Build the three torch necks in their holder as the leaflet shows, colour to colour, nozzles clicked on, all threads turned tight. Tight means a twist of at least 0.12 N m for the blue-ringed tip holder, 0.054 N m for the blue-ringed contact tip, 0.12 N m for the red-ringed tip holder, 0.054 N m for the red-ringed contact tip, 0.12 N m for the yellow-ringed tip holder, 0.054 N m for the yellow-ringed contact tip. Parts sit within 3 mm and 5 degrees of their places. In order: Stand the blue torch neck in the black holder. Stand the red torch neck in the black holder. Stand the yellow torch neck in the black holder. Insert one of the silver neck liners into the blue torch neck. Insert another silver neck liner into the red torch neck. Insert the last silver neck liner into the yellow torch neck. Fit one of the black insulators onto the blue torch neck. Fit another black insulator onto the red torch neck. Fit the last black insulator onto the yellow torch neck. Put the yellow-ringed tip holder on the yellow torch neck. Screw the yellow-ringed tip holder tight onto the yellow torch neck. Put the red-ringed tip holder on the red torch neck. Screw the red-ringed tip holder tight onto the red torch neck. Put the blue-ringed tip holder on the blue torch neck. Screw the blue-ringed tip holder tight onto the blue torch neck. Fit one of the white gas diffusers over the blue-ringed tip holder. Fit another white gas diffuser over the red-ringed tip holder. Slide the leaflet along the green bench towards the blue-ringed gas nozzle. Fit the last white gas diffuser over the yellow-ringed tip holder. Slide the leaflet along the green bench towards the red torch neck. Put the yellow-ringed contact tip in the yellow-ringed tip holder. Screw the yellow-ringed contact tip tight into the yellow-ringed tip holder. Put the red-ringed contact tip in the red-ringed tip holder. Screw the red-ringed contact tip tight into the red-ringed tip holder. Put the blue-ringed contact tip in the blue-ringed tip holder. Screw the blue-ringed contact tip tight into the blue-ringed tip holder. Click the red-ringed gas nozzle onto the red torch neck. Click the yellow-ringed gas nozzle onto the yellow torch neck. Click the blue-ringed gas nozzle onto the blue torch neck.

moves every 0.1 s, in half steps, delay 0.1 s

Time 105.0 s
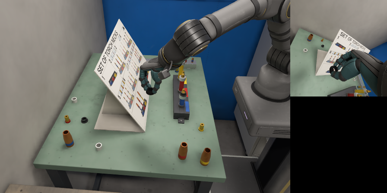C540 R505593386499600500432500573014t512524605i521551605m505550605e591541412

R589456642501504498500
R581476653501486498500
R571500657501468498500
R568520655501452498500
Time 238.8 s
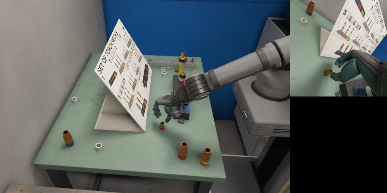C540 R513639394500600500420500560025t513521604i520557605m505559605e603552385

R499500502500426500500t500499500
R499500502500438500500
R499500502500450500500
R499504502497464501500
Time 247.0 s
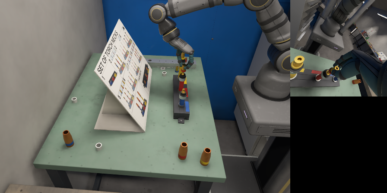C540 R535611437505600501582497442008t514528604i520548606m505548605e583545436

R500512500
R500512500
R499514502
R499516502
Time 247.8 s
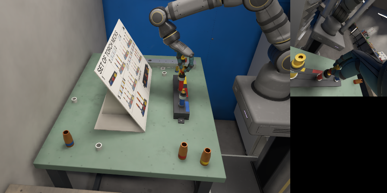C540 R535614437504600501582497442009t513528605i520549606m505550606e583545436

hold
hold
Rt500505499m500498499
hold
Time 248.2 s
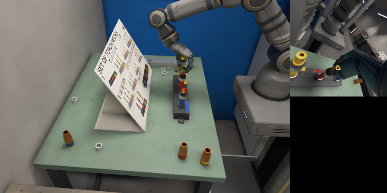C540 R535615437505600501582497442008t513527605i520548606m505548605e582545436

Rt500505498
hold
R500500500500524500500
R499500502500566500500
R501500503500606500500
R500498504500630500500
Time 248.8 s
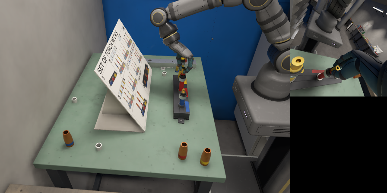C540 R535615437505600500555497416008t512527604i520548606m505549605e585543437

R499498502500638500500t501506499
R499498502500640500500m500497499
R499498502500640500500t502507499
R499498502500640500500t503507498
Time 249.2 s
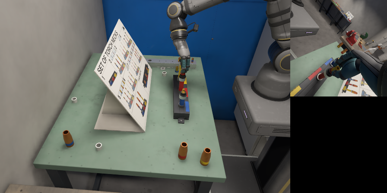C540 R534615437504600497488498401008t512527605i520548606m505549606e598536437

R500500504500640500500
R501500503499640502500
R501500503499638502500
R501500503500636500500
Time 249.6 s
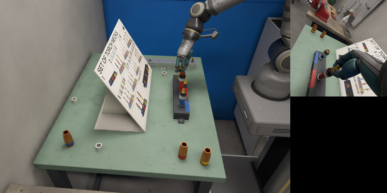C540 R535615437501600495415498448008t513528604i520548606m505549606e616530433

R501500503500626500500
R499498502502612501500e563502459
R497496501501598503500
R498496499501590503500
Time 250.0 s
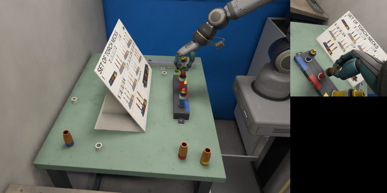C540 R535615438499600496400499503008t513528604i520548606m505549606e628530427

R496496498501590503500
R498498499500592500500e492522382
R497498501500598500500
R499500502500612500500
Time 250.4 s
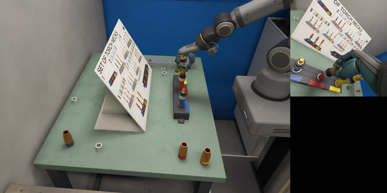C540 R535614437496600497415498552008t513528604i520548606m505549606e628533410

R500502500500626500500
R500504500501636498500
R500506500501640498500
R500504500500640500500
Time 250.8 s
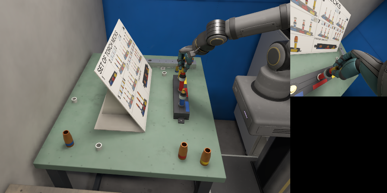C540 R535614437496600501472498596008t513528604i520548606m505549606e618546387

R500504500500640500500
R500502500500640500500
R500502500498626499500
R500502500498586499500
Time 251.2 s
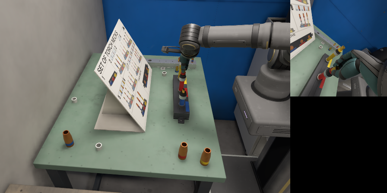C540 R535615437498600505555497583008t513528604i520548606m505549606e598559382

R500502500498544499500
R500500500
hold
hold
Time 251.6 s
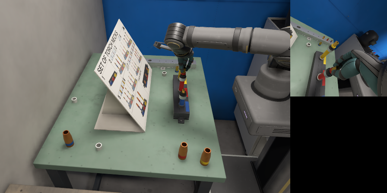C540 R535615437500600505565496576008t513528604i520548606m505549606e592562383

R499498502497454501500t501505499
R499498502497410501500t501502499i500498499m500498499
R500498500497372501500t500499500i500501500m500501500
R502498501497360501500
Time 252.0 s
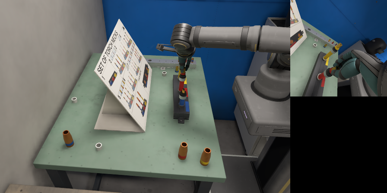C540 R535615437498600503523498597010t515527604i521549606m505549605e602557381

R499498502498358499500t499499500i500502500m500503500
R499498502498358499500t499498500i500502500m500503500
R499498502500358500500t499496500i500504500m500504500
R500500500500358500500t499496500i499506500m500506500
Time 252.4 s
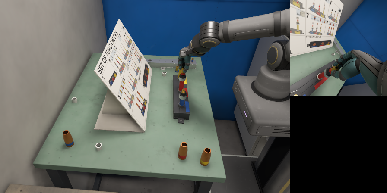C540 R535614437497600500455499589014t514525605i521552606m505552605e621543391

R502502501500370500500t499498500
R501506503500384500500m500503500e535444644
R500508504501396498500i500501500
R500506504501404498500
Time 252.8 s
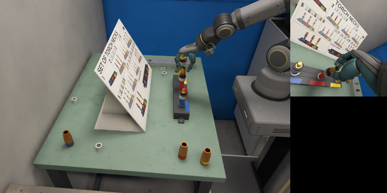C540 R535614437497600498408499539021t513523605i520556606m505557605e629532415

R500504504501406498500
R500504504501404498500
R498502504502390501500
R496500503502378501500
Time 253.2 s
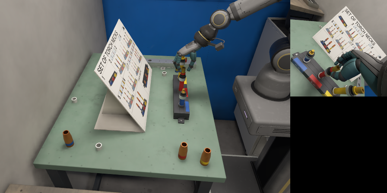C540 R536615437501600498401500485021t513523605i520556606m505557605e627530429

R494498503501368503500
R494498503501362503500
R496498503499360502500
R498498504499358502500e391528536
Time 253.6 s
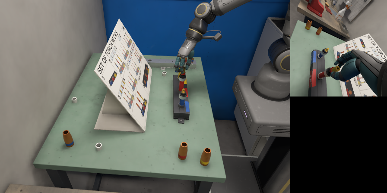C540 R535615437501600499440500420021t513523605i520556606m505557605e611531434

R500500504500360500500
R501500503500360500500
R499500502500360500500
R499500502500360500500
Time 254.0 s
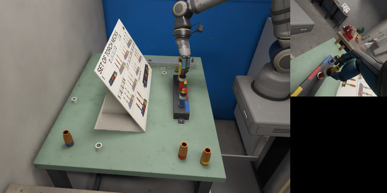C540 R535615437500600500526500403021t513523605i520556606m505557605e595537439

R499500502500362500500
R499500502500372500500
R498498499500410500500
hold
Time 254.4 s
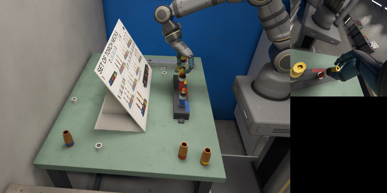C540 R535615437500600499580499440021t513523605i520556606m505557605e585544439

hold
R501500503
hold
Rt500501500i500498500m500499500
Rt500505500i500494500m500495500
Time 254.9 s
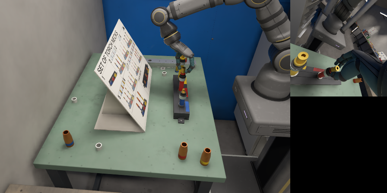C540 R535615438500600500582500442020t513523605i520555606m505556605e585544439

Ri500494500
Rt500505500i500493500m500495500
Rt500505500i500493500m500495500
Rt500505500i500493500m500495500
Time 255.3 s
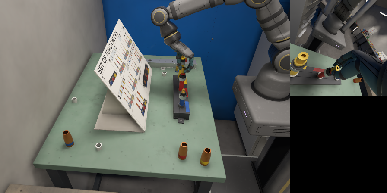C540 R535615438500600500582500442009t513528605i520549606m505550606e585544439

Rt500501500i500497499m500499500
Rt500505498i499496498m500498498
Rt501510496i498495497m500497497
Rt501513495i498494497m500495497
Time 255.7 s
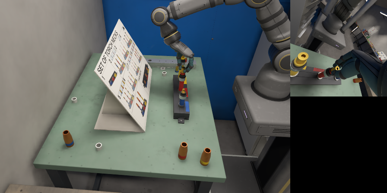C540 R535615438500600500582500442008t513528604i520547606m505549605e585544439

Rm500496498
R500500500500526500500t502511497
R500500500500570500500
R501500503500610500500
R501500503500632500500
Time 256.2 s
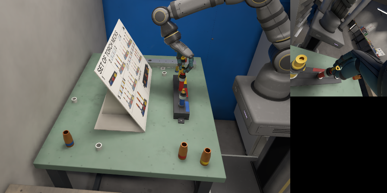C540 R535615437500600500561500421007t512529604i520547605m505549605e588542440

R499500502500638500500
R500500500500640500500
R500498500499640502500
R502498501499640502500
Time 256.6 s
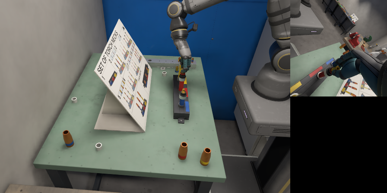C540 R535615437500600500486501401007t512529604i520547605m505549605e601535438

R502498501499640502500
R501500503498640499500
R499500502500636500500
R499500502500630500500
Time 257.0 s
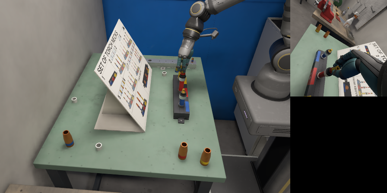C540 R535615437501600500419501441007t512529604i520547605m505550605e618530432

R500500500500622500500
R498498499501612503500e549504447
R498498499501602503500
R496498500501598503500
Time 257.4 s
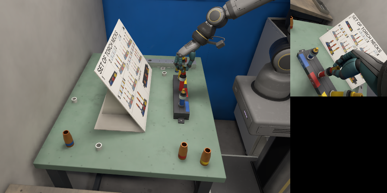C540 R535615437501600499400501497007t512529604i520547605m505550605e628530424

R496498500500600500500e496522386
R497498501500606500500
R497500501500616500500t503507498i500497500m500496499
R497502501500628500500t503508497m500495498
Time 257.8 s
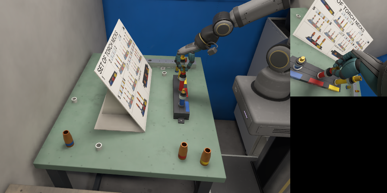C540 R535614437500600499419500558006t513529604i520546605m505551605e627535404

R497504501500636500500
R500506500501640498500i499496498m499494497
R500504500501640498500t501509497m499493497
R499502502500640500500t501510497
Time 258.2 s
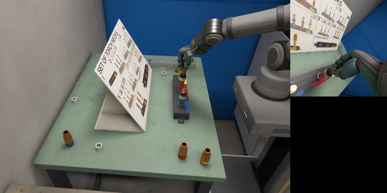C540 R535615437500600500474500597006t514530604i520546605m505550605e613550384

R499502502500640500500
R499502502500636500500
R499502502498604499500
R499502502498560499500
